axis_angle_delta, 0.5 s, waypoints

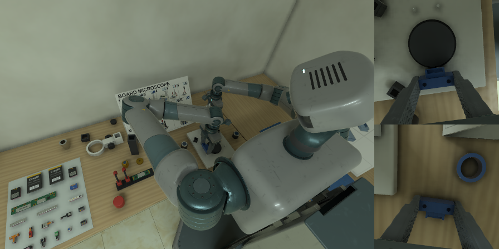R 608 -220 18, 0 0 -100, 100 -8 0, 57. L 387 -41 60, 0 0 -100, -100 2 0, 57. Base. Camera -17 361 909, 54 -35 -77, -46 -88 8

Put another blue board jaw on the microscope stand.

right position: 0.0 0.0 0.0; rotation: -0.89 0.43 -0.15 0.1; gripper: 4.7
left position: 0.0 0.2 0.0; gripper: 4.7
base: 0.0 0.0 0.0
